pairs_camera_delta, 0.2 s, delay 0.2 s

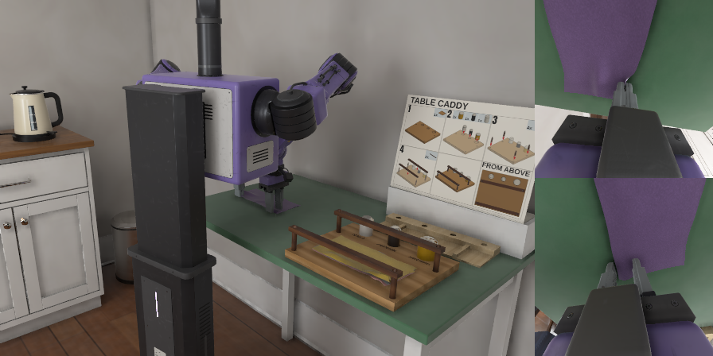R 24 99 1556, 2 95 32, 75 -23 63, 31. L -104 55 1697, 1 95 31, -74 22 -63, 2. Base. Camera 567, 1 -96 -29

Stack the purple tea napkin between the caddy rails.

R: position x=+1 y=+6 z=+3 rotation rx=-0.5 ry=+0.0 rz=+0.0 grip=-4 | L: position x=+0 y=+3 z=+3 rotation rx=+0.1 ry=+0.0 rz=+0.0 grip=+1 | base forward=+0 left=+0 turn_left=+0.0
